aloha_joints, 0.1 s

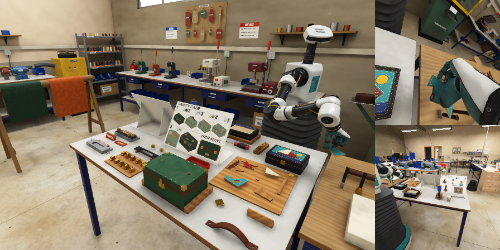R joints 28 56 94 94 -104 -63, 434 -411 975, 0 0 -100, 17 99 0, 11, tips 18 28 107, 18 64 109, 7 44 65, -10 42 57, -21 41 52. Torso joints 347. Base. Camera 827 -1469 1457, -79 49 -37, 53 85 0
[0.480, 0.975, 1.633, 1.645, -1.817, -1.107, 0.11, 0.018, 0.028, 0.107, 0.018, 0.064, 0.109, 0.007, 0.044, 0.065, -0.010, 0.042, 0.057, -0.021, 0.041, 0.052, 0.347, 0.000, 0.000, 0.000]

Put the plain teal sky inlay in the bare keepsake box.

[0.472, 0.986, 1.640, 1.655, -1.808, -1.106, 0.00, 0.017, 0.030, 0.105, 0.019, 0.059, 0.106, 0.007, 0.044, 0.065, -0.010, 0.042, 0.057, -0.021, 0.042, 0.051, 0.347, -0.022, 0.000, -0.071]
